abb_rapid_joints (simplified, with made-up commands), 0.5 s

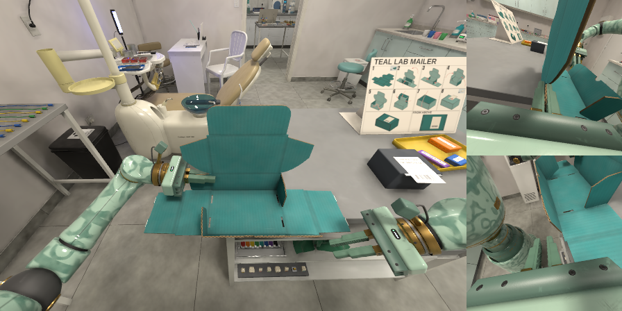R joints 37 93 -55 131 -58 48 -101, 321 -230 887, 2 81 -58, 100 0 3, 12. L joints 37 28 -27 94 -90 79 -94, 499 63 914, 0 -99 -12, -100 0 1, 3. Torso joints 254. Base. Head 0 43. Camera 184 0 1294, 73 0 -68, 0 -100 0
T_ROB_R: MoveAbsJ [36.5,93.3,-54.8,131.1,-58.4,47.9,-100.8], v10, fine, tool0;
T_ROB_R: g_MoveTo 12.0;
T_ROB_L: MoveAbsJ [37.0,28.3,-26.5,93.6,-89.9,79.4,-93.7], v10, fine, tool0;
T_ROB_L: g_MoveTo 2.6;
Set_torso [254.0];
Set_base [0.0,0.0,0.0];
Set_head [0.1,43.0];

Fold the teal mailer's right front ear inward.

T_ROB_R: MoveAbsJ [38.1,81.3,-53.7,129.2,-63.6,47.0,-92.6], v150, fine, tool0;
T_ROB_R: g_MoveTo 27.6;
T_ROB_L: MoveAbsJ [37.0,28.3,-26.5,93.6,-89.9,79.4,-93.8], v10, fine, tool0;
T_ROB_L: g_MoveTo 0.0;
